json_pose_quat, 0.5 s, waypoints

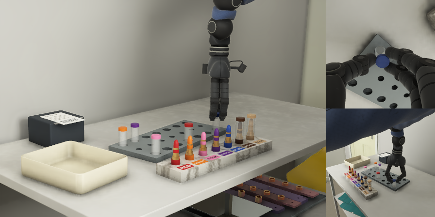R 708 -235 66, -3 6 -100, -50 86 7, 13, tips 0 -19 176, 15 17 177, -15 17 178. Camera 67 1276 472, 47 -85 -24, -87 -49 2
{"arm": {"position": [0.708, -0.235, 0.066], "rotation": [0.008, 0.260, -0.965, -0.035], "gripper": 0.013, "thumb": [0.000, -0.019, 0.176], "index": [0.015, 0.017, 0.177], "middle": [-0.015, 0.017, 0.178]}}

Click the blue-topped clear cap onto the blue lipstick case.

{"arm": {"position": [0.684, -0.191, 0.116], "gripper": 0.000, "thumb": [0.000, -0.011, 0.173], "index": [0.015, 0.012, 0.175], "middle": [-0.015, 0.010, 0.176]}}
